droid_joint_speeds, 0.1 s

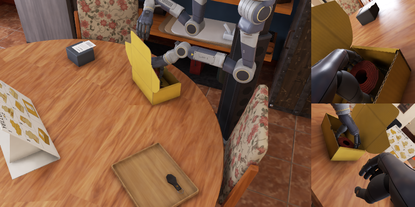R joints 43 8 9 100 54 -114 -86, 353 -301 137, 15 21 -97, 55 80 25, 26, tips 15 26 124, 21 67 125, 4 67 125, -13 68 122, -27 70 110. L joints 6 -1 -50 92 -15 -44 20, 406 -73 50, 18 -11 -98, -85 48 -21, 83, tips 15 1 124, 22 -97 125, 4 -97 125, -13 -91 121, -28 -93 108. Torso joints 660. Base. Camera 856 1138 1038, -27 -68 -68, -94 35 2

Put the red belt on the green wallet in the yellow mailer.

[0.00, 0.00, 0.00, 0.00, 0.00, 0.00, 0.00, 0.72, 0.000, 0.000, 0.000, 0.000, 0.000, 0.000, 0.000, 0.000, 0.000, 0.000, 0.000, 0.000, 0.000, 0.000, 0.000, 0.00, 0.00, 0.00, 0.00, 0.00, 0.00, 0.00, 0.09, 0.001, 0.019, -0.003, 0.002, -0.016, -0.002, -0.002, -0.014, -0.001, 0.000, -0.012, 0.000, 0.000, -0.011, 0.000, 0.000, 0.000, 0.000, 0.00]
